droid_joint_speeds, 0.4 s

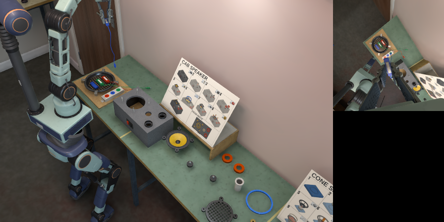R joints 4 7 11 70 -1 104 -48, 434 41 531, -1 1 -100, 82 -58 -1, 16. Torso joints 368. Base. Camera -713 -1171 1532, 56 40 -72, 58 -81 1

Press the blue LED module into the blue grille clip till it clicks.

[0.00, 0.00, 0.00, 0.00, 0.00, 0.00, 0.00, 1.00, 0.000, 0.083, 0.049, 0.000]
